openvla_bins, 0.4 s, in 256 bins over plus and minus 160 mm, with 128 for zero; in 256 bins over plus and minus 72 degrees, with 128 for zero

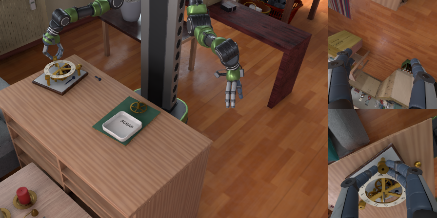R -612 -295 2065, -5 74 67, 86 -31 40, 17, tips 0 -18 145, 12 16 146, -12 17 147. L 309 -39 1585, 11 96 25, 47 -28 84, 126, tips 0 75 145, 12 -74 147, -12 -74 147. Base. Camera 2073, 4 -74 -67

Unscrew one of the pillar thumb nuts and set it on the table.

128 127 129 124 186 180 59 128 122 128 128 134 128 128 134 128 128 128 128 128 128 128 255 128 128 128 128 128 128 128 128 128 128 128 128
